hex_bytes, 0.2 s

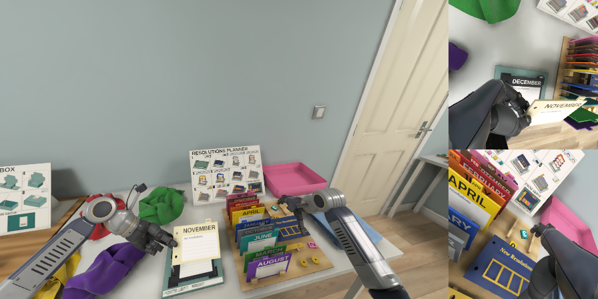R 285 540 469, 0 100 0, -21 0 98, 96, tips 15 -36 106, 21 130 107, 4 130 108, -12 131 105, -30 123 86. L -161 474 314, 90 32 -28, 14 -85 -50, 0, tips 15 -39 124, 24 -52 126, 7 -53 125, -10 -42 56, -22 -42 51. Base. Head -12 24. Camera 616, 0 41 91, 100 0 0

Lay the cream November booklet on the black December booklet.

8008008008008008000008008008008008008008008008008008008008008008007CD7AF7726A37EF5FBFFF800800800800800800800800800800800800800800800800800800800800
